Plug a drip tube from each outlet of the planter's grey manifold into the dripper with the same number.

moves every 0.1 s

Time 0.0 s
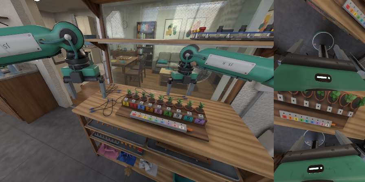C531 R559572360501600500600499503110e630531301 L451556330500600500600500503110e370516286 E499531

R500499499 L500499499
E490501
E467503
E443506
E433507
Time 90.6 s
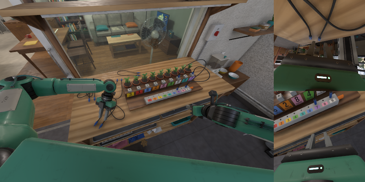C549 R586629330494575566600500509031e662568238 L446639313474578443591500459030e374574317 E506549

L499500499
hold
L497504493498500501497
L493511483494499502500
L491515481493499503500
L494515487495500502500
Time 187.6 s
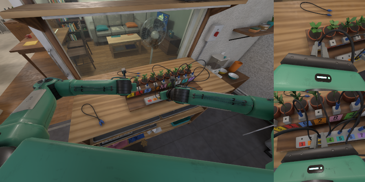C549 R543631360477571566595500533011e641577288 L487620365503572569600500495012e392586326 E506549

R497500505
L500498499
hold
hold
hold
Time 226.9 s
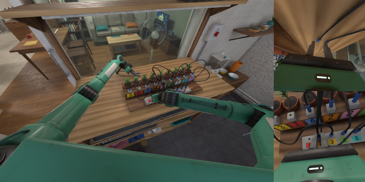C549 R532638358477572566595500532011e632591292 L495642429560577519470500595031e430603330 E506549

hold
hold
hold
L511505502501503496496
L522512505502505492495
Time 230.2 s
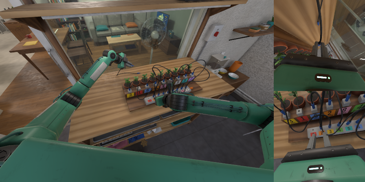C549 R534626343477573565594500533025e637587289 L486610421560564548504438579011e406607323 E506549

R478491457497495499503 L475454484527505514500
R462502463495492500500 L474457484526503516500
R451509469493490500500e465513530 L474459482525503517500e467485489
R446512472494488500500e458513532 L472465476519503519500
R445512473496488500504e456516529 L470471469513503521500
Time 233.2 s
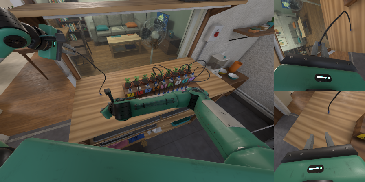C549 R453622324441566547562500578039e576595320 L423553362511562577478577441011e346560277 E506549

hold
hold
hold
hold
hold
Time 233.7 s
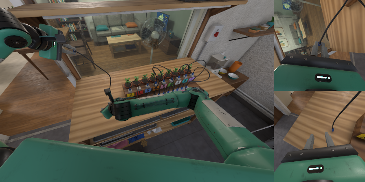C549 R453622324441566547562500578039e576595320 L423553362512562577478578441011e346560276 E506549

L502499499
R502499499 L503499499
hold
hold
hold
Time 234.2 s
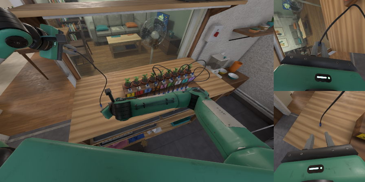C549 R453622324441566547562500578039e576595320 L423553362512562577478578441011e346560277 E506549

hold
hold
hold
hold
hold
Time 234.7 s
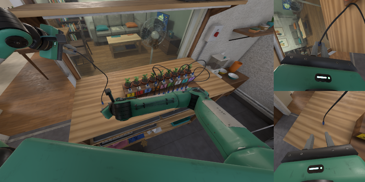C549 R453622324441566547562500578039e576595320 L423553362512562577478578441011e346560277 E506549

R493509512499496499500
R485519526497491497500
R480526535497488496500
R476531538497488495500
R474533534498491496500e474492505
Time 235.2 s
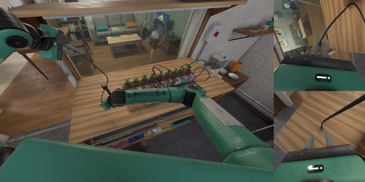C549 R443636341439572533548500588039e571592322 L423553362512562577478578441011e346560277 E506549

R474531526499493498500
R480524515
R488515507
R495507502500500500500
R499501500500500500461
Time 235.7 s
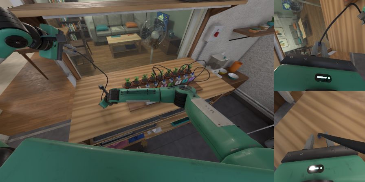C549 R435646347439573529543500590039e561593322 L423553362512562577478578441011e346560277 E506549

hold
hold
hold
hold
hold
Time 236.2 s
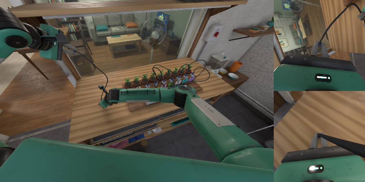C549 R435646347439573529543500590011e561593322 L423553362512562577478578441011e346560277 E506549

R504489497
R508478493 L503499499500499500500
R517473485500501500500 L513504502499495496500e506501515
R527475476500502500500 L525510504498491491500
R538479469500503500500e534494500 L539515504497486486500
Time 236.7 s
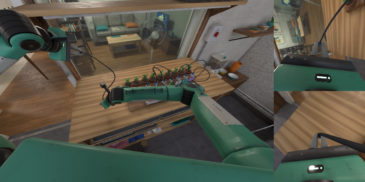C549 R444635340439573531545500589011e569590323 L431556364510563577492578438011e349561283 E506549

R544484463500503500500 L550519502496481482500
R546486460500502500500 L556519497495479481500
R545487461500502500500 L559518491495478480500
R546488466500503500500e539499490 L559517488496478480500e554511556
R548490473500503500500e543496488 L559517488497478480500e552495548
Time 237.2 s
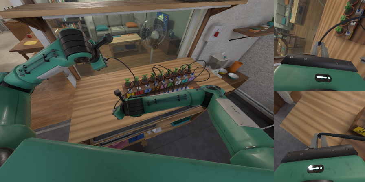C549 R469627320441573534550500587011e591590319 L461568361504566575545566439011e372569315 E506549

R551492487500502500500e550493484 L559516489497478480500e550480541
R554495501500503500500e556490479 L559516489497477480500e552473537
R556497512500503500500e559486474 L559517490497477480500e555470532
R557498517501503500500e559483469 L556520491498477480500e555472526
R557497518501503501500e557480464 L547528493499477480500e548480519
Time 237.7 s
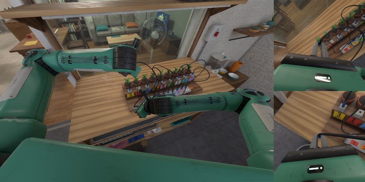C549 R498625325442572538555500584011e620584306 L493579357497569572586538467011e402555335 E506549

R556497517 L537537497499477480500e537490513
R555498518500502500500 L525547502499477480500e528495508
R555498519500503500500 L516554506499477481500e519513506
R555498518500503500500 L510554513500480483500
R555497519501503500500 L506550519500484486500e505538501
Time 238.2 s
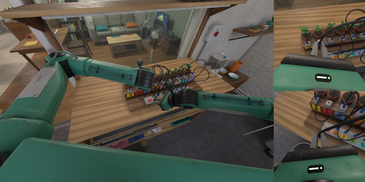C549 R530624336443571541559500581011e645571283 L504606361491571570600506506011e418559340 E506549

R555496519501503500500 L502541522500490491500e499528499
R554494517500503500500 L498530523501496496500
R554490516500503500500 L497520517
R550489514501503500500 L497512509500500499500
R541490511501502500500e509490475 L498504503
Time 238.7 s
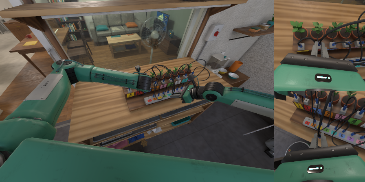C549 R560620345445571545563500578011e657563261 L504619371491572569599500513011e417568339 E506549

R529491507500501500500e505493484
R515495504500501500500e502497493
R503498501
hold
hold
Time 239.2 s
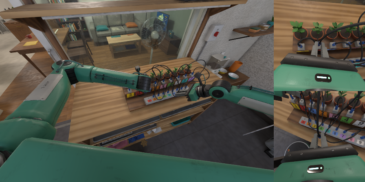C549 R566619347445571545564500577011e659561256 L504619371491572569599500513011e417569339 E506549

L499499499
hold
R498499498
R496499499 L497499500
R497499499
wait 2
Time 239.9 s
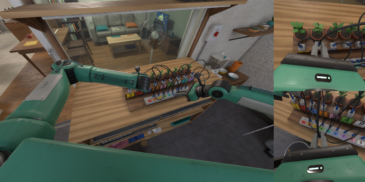C549 R565619347445571545564500577011e659561256 L504619371491572569599500513011e416569339 E506549

L500504499
L500509499
L499509499
L499507499
L499506499
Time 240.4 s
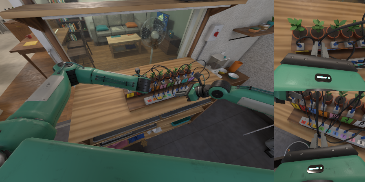C549 R565619347445571545564500577011e659561256 L504623371491572569599500513011e417571339 E506549

L499506499
L499506499
hold
hold
L499512499
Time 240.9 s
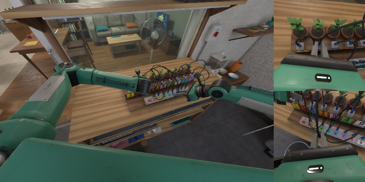C549 R565619347445570545564500577011e659561257 L504624371491571570599500513011e417572339 E506549

L499517499e502507499
L499521499
L499524499
L499523499495500500500
L499518499
